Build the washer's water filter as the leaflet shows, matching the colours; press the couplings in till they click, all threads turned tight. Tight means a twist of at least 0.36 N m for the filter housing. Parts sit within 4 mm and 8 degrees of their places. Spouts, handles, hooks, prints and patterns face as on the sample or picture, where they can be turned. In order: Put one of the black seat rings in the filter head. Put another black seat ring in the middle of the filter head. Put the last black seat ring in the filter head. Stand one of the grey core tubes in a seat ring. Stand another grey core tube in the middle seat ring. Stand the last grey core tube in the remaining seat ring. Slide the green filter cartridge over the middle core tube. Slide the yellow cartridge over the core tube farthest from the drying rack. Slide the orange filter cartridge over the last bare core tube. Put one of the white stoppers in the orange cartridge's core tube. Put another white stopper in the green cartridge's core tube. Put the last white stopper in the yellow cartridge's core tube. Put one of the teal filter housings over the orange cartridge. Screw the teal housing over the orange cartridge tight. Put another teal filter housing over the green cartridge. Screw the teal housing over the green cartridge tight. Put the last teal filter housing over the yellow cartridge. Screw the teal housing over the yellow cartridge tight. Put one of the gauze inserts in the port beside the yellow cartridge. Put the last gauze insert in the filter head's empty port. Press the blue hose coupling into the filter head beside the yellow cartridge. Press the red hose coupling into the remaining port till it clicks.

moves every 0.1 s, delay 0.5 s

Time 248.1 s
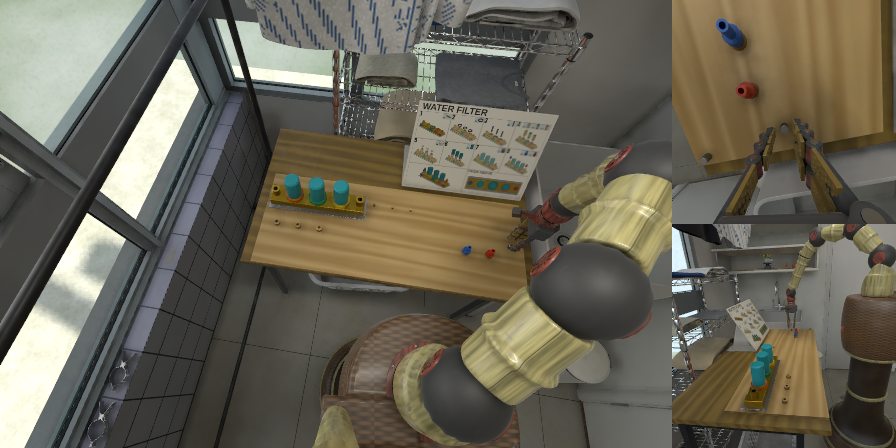C564 R654753357500600500531500595028e614596314

hold
hold
hold
hold
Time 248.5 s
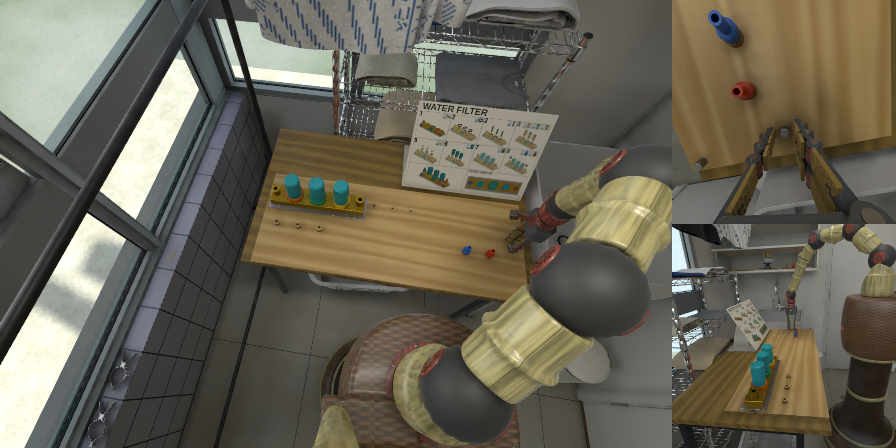C564 R654756357500600500531500595028e614599315

hold
R499492499
R497485499
R490477502
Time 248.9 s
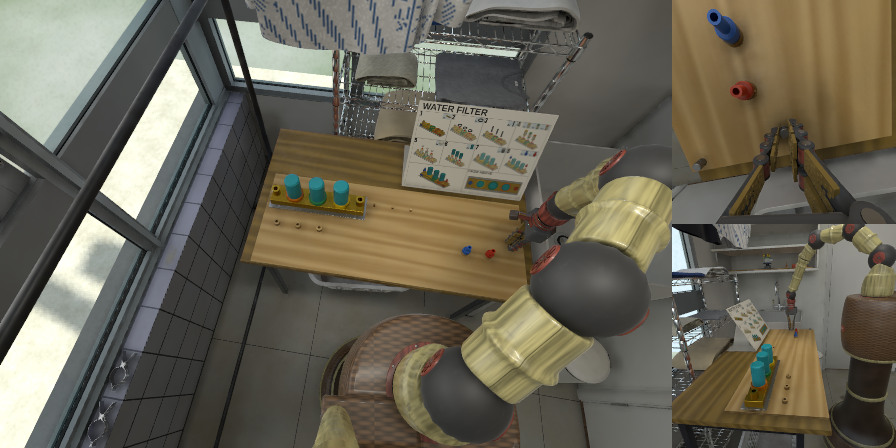C564 R654756357500600500531500595013e614599315

R480472505
R468471509
R457475512
R451482514
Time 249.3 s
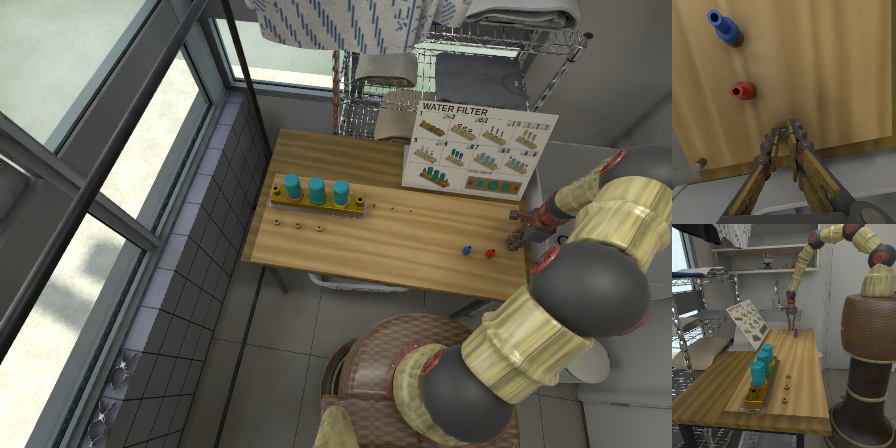C564 R654756357500600500531500595012e614599315

R449487515
R448490515
R448491515
R448492514
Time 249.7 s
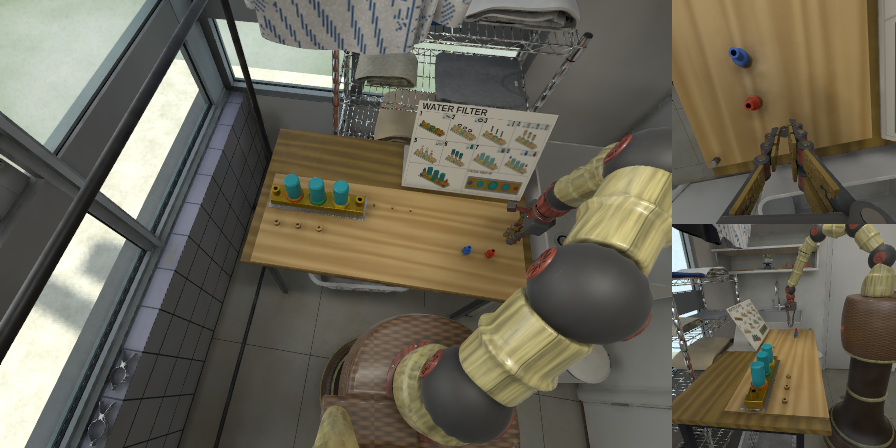C564 R646745359500600500532500595012e607589315

R447493514
R447494514
R448493515
R448492516
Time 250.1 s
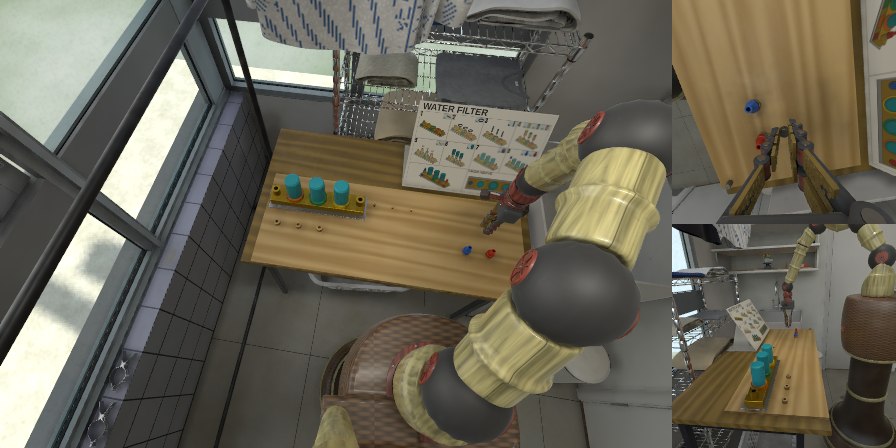C564 R625739366500600500531500595012e594581318

R447493515
R448493515
R448493515
R448492516
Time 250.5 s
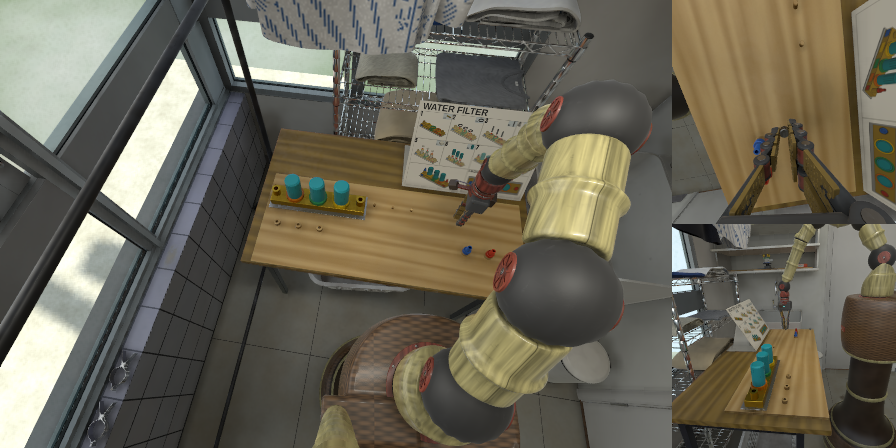C564 R602737372500600500531500595012e581578322

R448493515
R449494515
R449494515
R449494516
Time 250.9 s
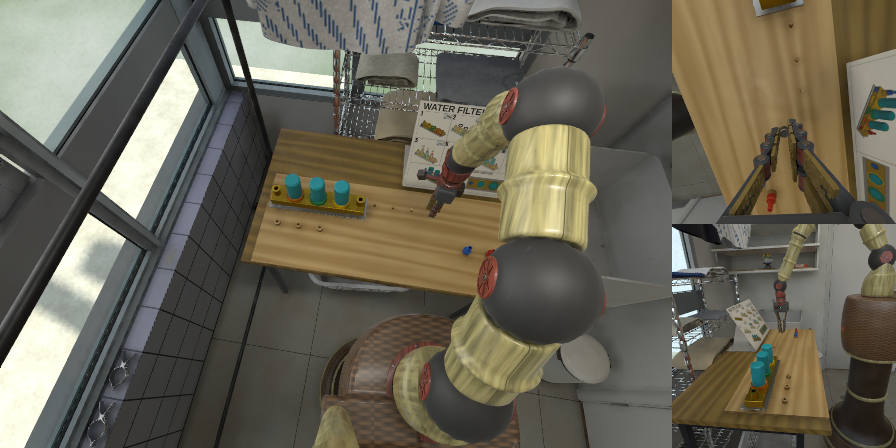C564 R580734379500600500531500595012e567576325

R450497515
R453500514
R458503512
R468508509501500501500
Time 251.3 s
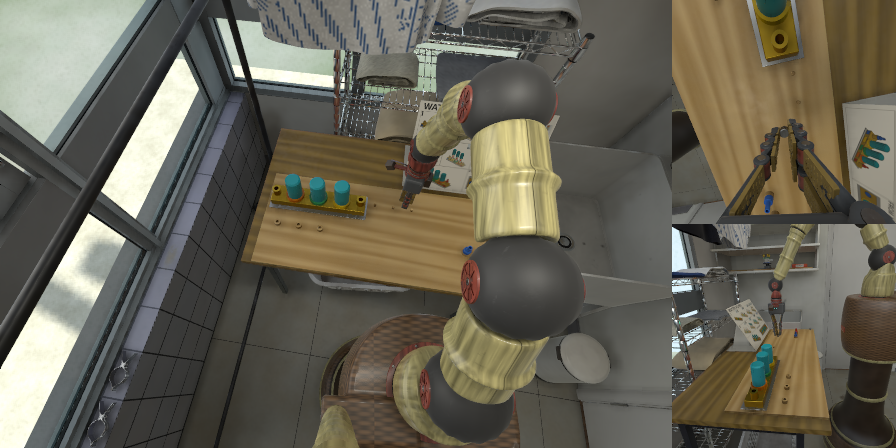C564 R557732386500600500531500595012e553575327

R479512506
R490512502
R498508500
R501503499
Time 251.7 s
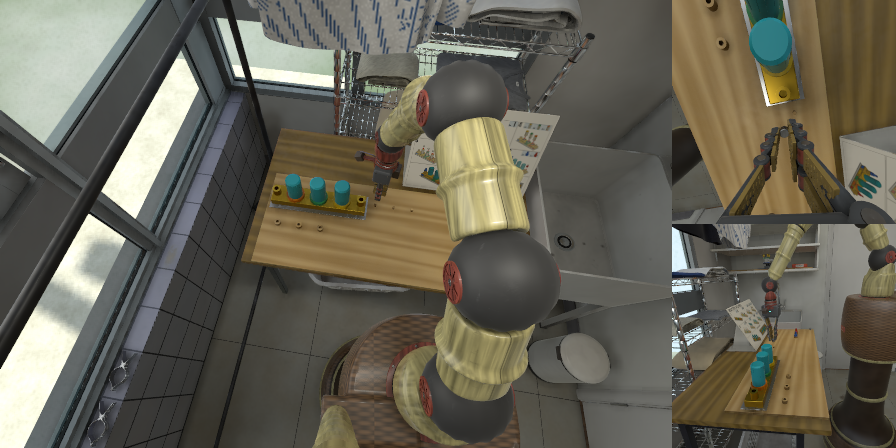C564 R535731393500600500531500595012e541578330

hold
hold
hold
R501499499
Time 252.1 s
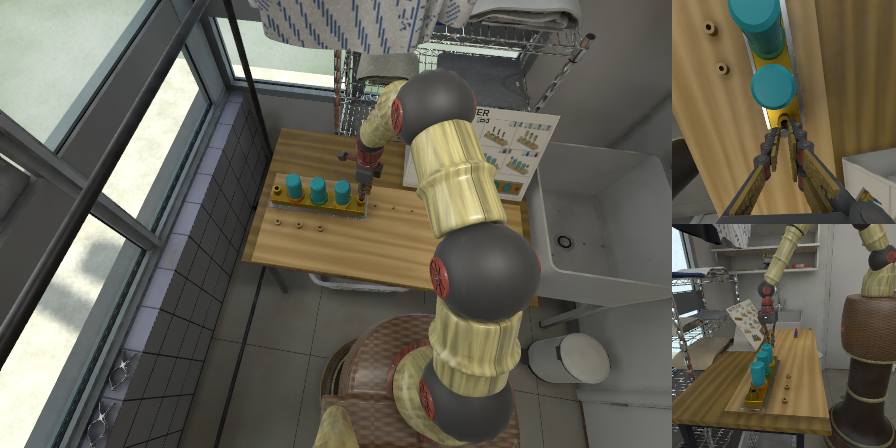C564 R525736396500600500531500595012e535583332

R502499499
R503499498
R503499498
hold
R501498499
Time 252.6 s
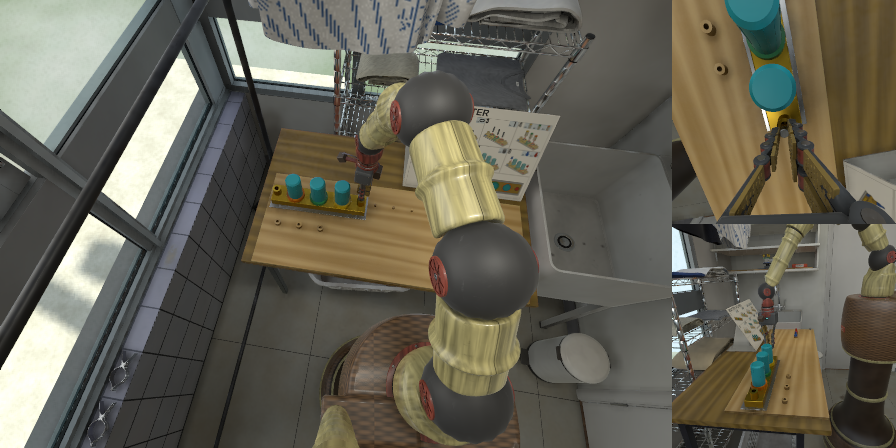C564 R524737396499600501531500595012e535584333

hold
hold
hold
hold
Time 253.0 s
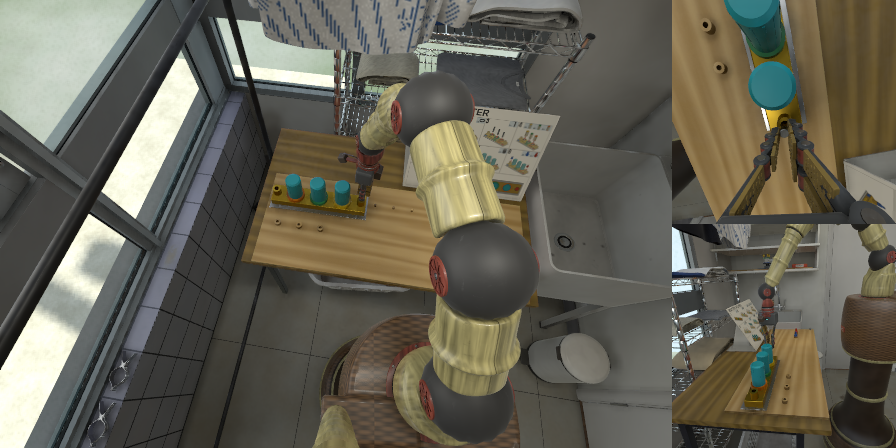C564 R525738396499600501531500595012e535584333

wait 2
R500500499
R499502500
R498503500
R498503500
R499502500
R500501499
R501500499
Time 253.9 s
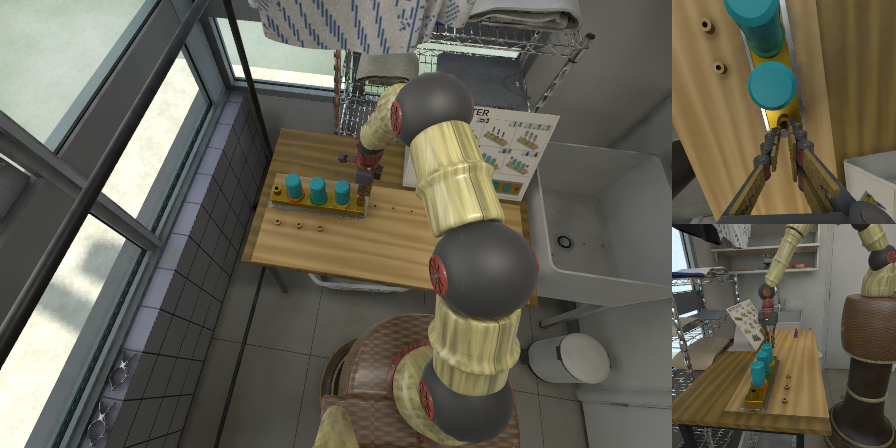C564 R525738396500600500531500595012e535584333

hold
R501499499
hold
R501500499
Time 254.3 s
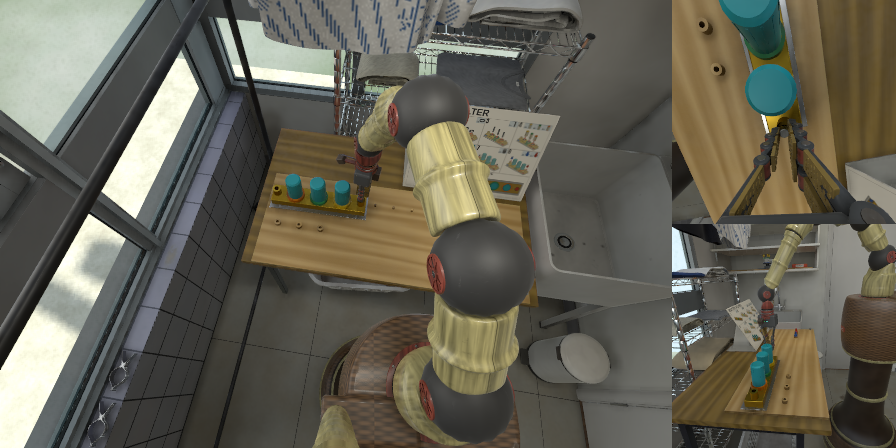C564 R524740396500600500531500595012e535586334

hold
R501499499
R501499499
hold
hold
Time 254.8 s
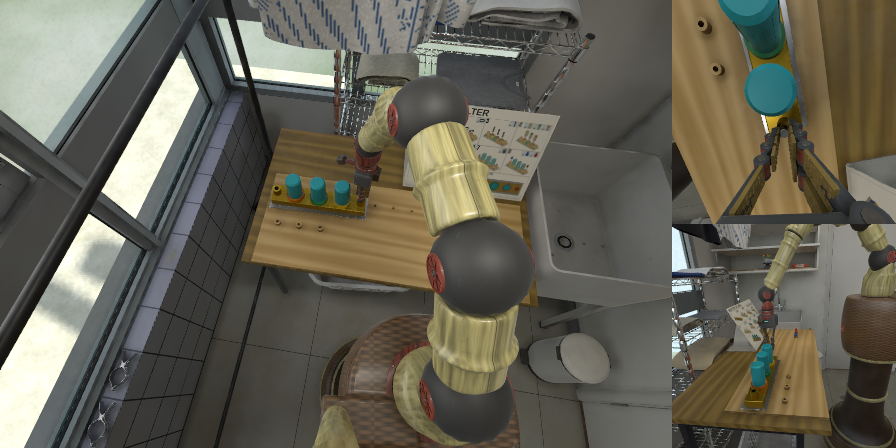C564 R524741396500600500531500595012e534587334

hold
hold
hold
hold
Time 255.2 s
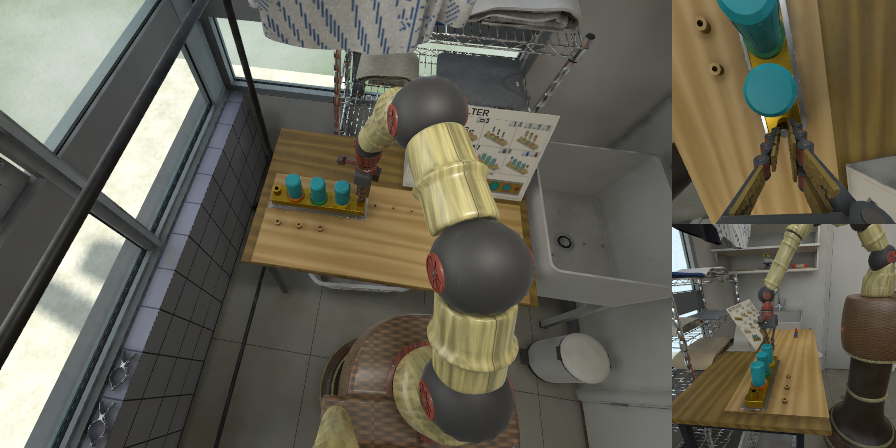C564 R524741397500600501531500595012e534587334

R500497498
hold
R501498499
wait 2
R501500499
R501502499500500500511
R501503499
R501502499
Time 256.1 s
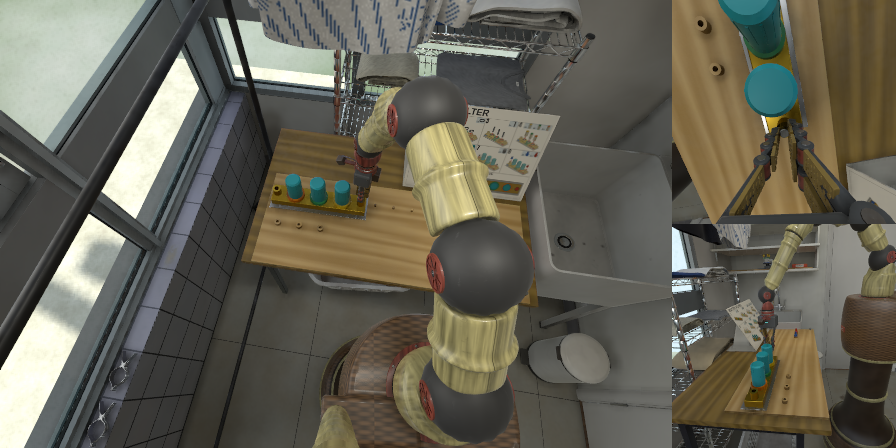C564 R524741396500600501531500595012e534587334

hold
R501499499
hold
hold
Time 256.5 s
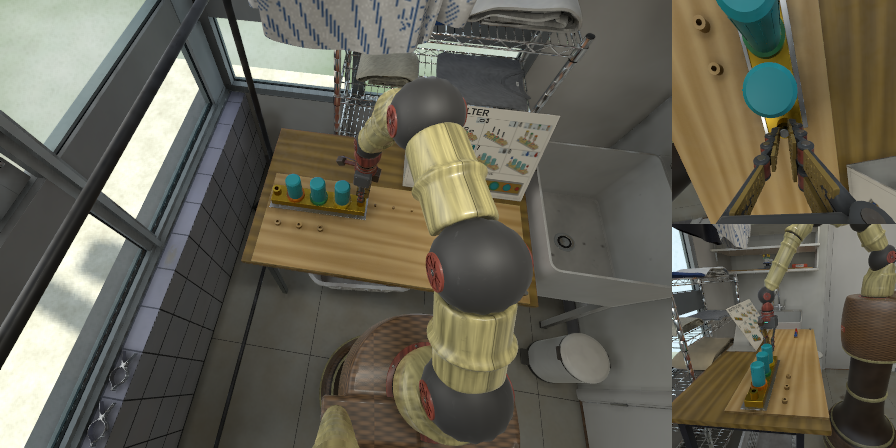C564 R524742397500600500531500595012e534588335

hold
hold
R501493498500500500504
R503487497
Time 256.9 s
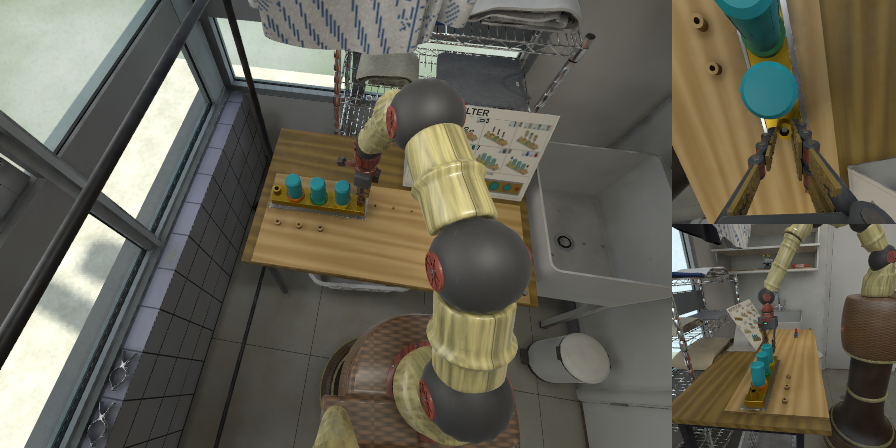C564 R524743397500600500531500595023e534589335

R512483492
R524482485
R535485478
R542489474
R545494471
R546497472
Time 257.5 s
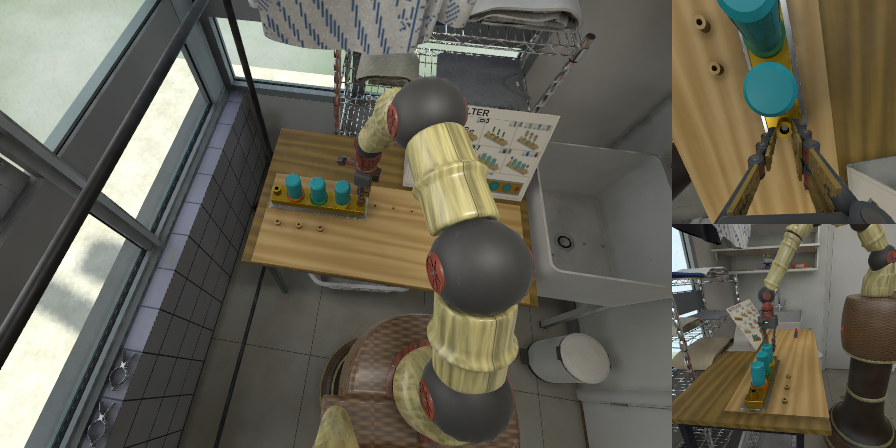C564 R524741396500600500531500595023e535587334

R546499472
R545500472
R545500471
R545500471
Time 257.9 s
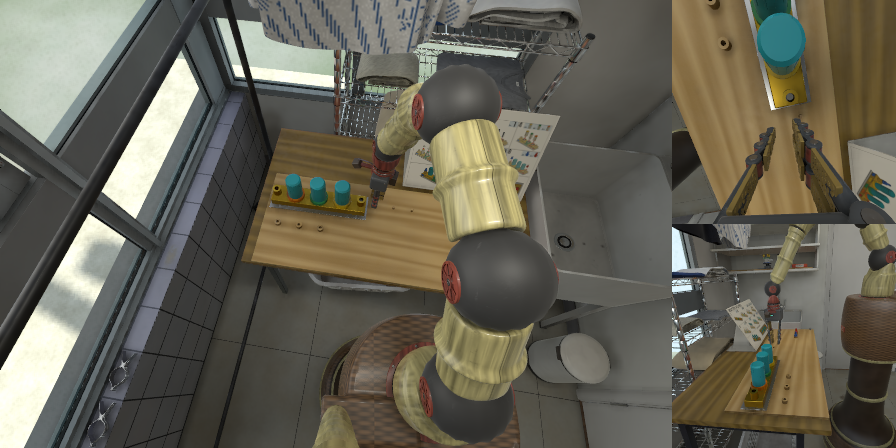C564 R538735388499600501531500595027e543578329

R546499472
R546500472
R545500471
R545500472
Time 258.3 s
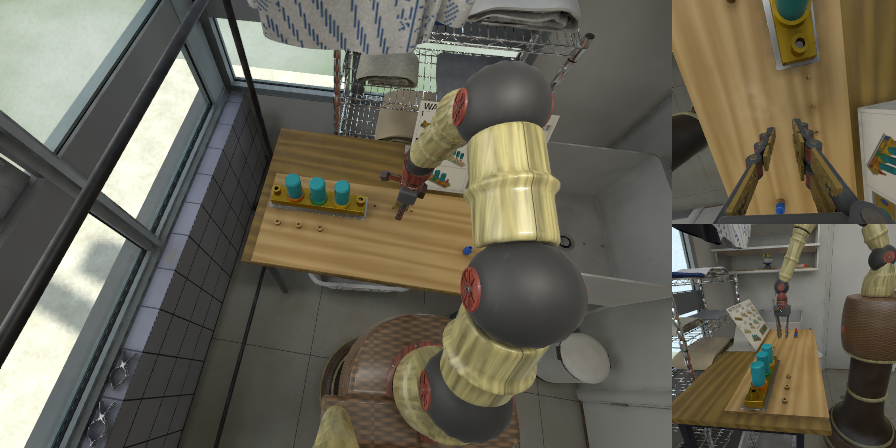C564 R557735376499600501531500595027e554574325

R545501471
R545500472
R545500472
R545500472
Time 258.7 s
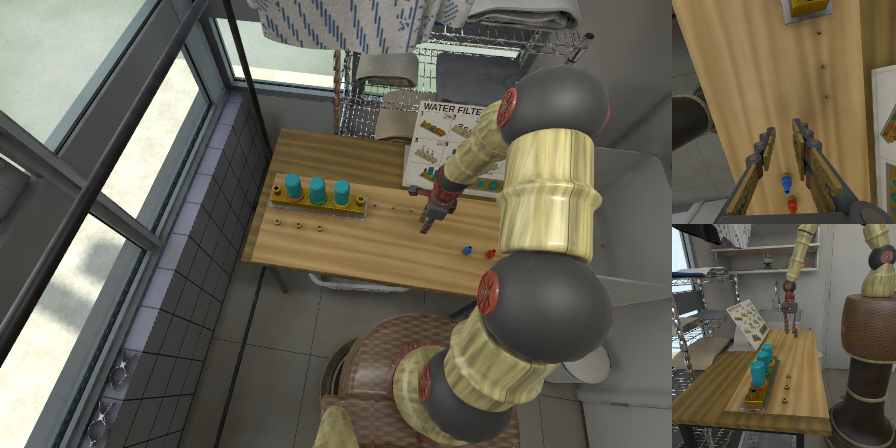C564 R577736364499600501531500595027e567572320

R545500472
R545500472
R545500472
R545500472
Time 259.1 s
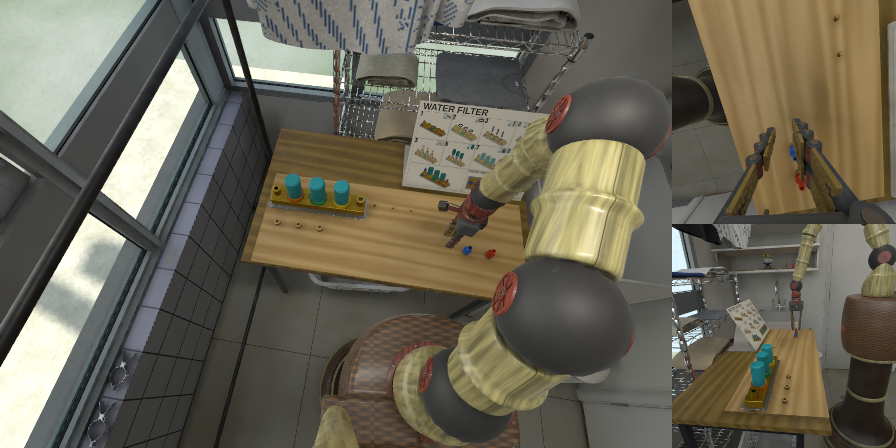C564 R596736352499600501531500595027e580571314

R545501473
R545502473
R544505473
R543508473
